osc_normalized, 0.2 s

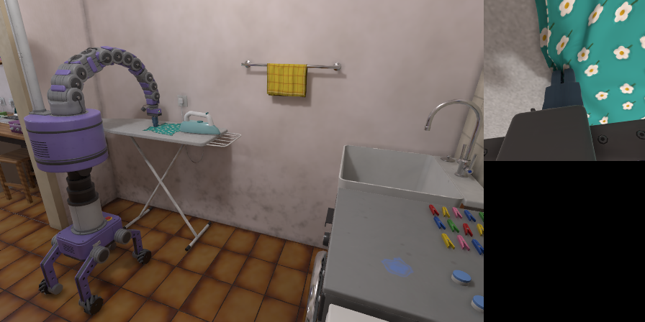R 618 -74 892, 1 0 -100, -5 -100 0, 2. Base. Camera -974 -1376 1401, 86 34 -37, 37 -93 1

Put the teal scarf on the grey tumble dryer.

[0.004, 0.004, 0.006, 0.000, 0.000, 0.000, 0.91, 0.000, 0.000, 0.000]
